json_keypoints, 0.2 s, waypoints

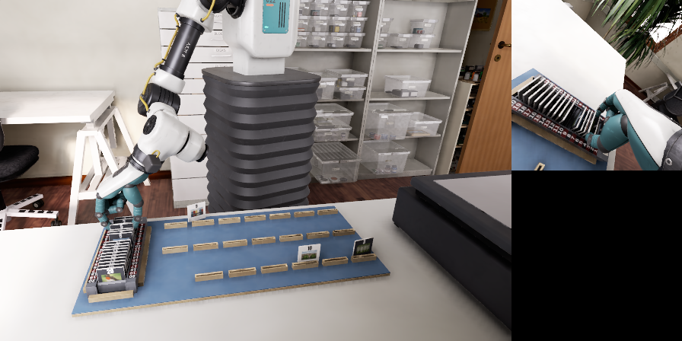R 316 -504 61, 0 0 -100, -26 -97 0, 21, tips 15 21 124, 15 70 125, 7 44 69, -10 41 61, -22 40 55. Base. Camera 999 -535 460, -82 42 -39, 45 89 2
{"arm": {"points": [315.8, -504.1, 181.5, 321.5, -484.6, 61.4, 310.7, -524.4, 61.5], "thumb": [15.2, 20.9, 124.2], "index": [15.4, 70.2, 124.7], "middle": [6.6, 44.0, 68.6], "ring": [-9.8, 41.3, 60.9], "little": [-21.7, 40.2, 55.4]}, "base": [0.0, 0.0, 0.000]}

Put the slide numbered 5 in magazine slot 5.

{"arm": {"points": [315.0, -503.8, 176.0, 321.4, -482.5, 55.9, 309.6, -526.0, 56.0], "thumb": [15.3, 19.4, 124.3], "index": [15.2, 74.1, 124.9], "middle": [6.1, 44.0, 73.1], "ring": [-9.8, 40.4, 65.8], "little": [-20.8, 38.3, 58.3]}, "base": [-0.2, 0.1, 0.000]}
